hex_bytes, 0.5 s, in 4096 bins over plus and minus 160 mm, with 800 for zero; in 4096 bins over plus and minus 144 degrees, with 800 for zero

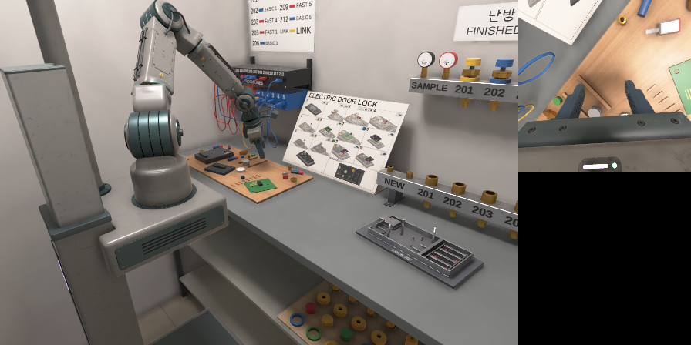R -7 425 1192, 23 94 23, -3 25 -97, 60. Base. Camera 511, -2 40 92, 100 5 0

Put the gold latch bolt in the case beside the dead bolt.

44033E8E582884B640739800800800
